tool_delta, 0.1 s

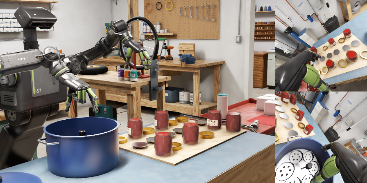R -216 287 1292, 2 100 -3, 96 -3 -26, 96, tips 15 -11 123, 24 104 125, 6 104 125, -10 41 66, -22 39 59. L -11 186 1756, 0 100 0, -84 0 54, 96, tips 15 12 123, 21 -106 124, 4 -106 125, -13 -107 122, -28 -104 102. Base. Camera 1383, 0 17 98, 100 3 0

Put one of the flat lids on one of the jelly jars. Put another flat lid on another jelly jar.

R498499500500500500500t500500500i500500500m500500500r500500500l500500500 L502500499500500500500 B501511497
